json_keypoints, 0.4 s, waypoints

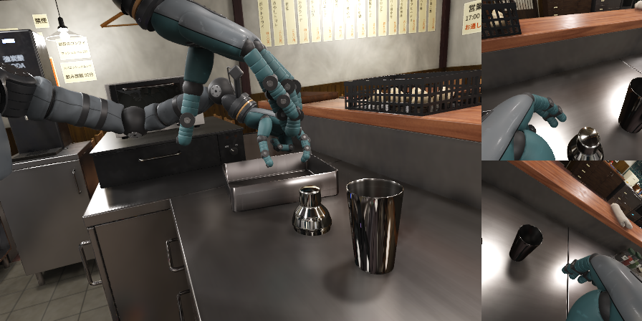R 521 -92 262, 0 0 -100, 100 0 0, 96, tips 15 -12 123, 21 106 124, 4 106 125, -13 107 122, -28 104 102. L 610 199 140, 12 -56 -82, -97 -23 1, 66, tips 15 -6 124, 23 -87 126, 6 -87 125, -10 -40 66, -21 -39 60. Camera 533 -424 316, -4 96 -26, 99 0 -12
{"right": {"points": [520.9, -91.9, 381.9, 462.6, -92.1, 262.1, 578.6, -92.0, 261.7], "thumb": [14.9, -12.0, 123.1], "index": [21.1, 105.6, 124.2], "middle": [3.9, 106.3, 125.3], "ring": [-12.6, 106.7, 121.6], "little": [-28.2, 104.3, 102.2]}, "left": {"points": [595.4, 266.5, 238.1, 568.4, 189.2, 140.5, 651.9, 208.5, 139.7], "thumb": [15.0, -6.4, 124.4], "index": [23.4, -87.0, 125.5], "middle": [5.8, -87.3, 125.3], "ring": [-9.7, -40.5, 66.2], "little": [-21.2, -39.3, 60.0]}}

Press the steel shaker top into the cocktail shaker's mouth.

{"right": {"points": [520.9, -92.0, 381.9, 462.5, -92.1, 262.1, 578.5, -92.1, 261.8]}, "left": {"points": [606.3, 263.9, 216.6, 584.3, 179.4, 123.7, 667.6, 201.6, 123.9], "thumb": [15.1, -5.8, 124.4], "index": [23.4, -87.3, 125.5], "middle": [5.8, -87.4, 125.3], "ring": [-9.8, -40.5, 65.8], "little": [-21.0, -39.4, 60.1]}}
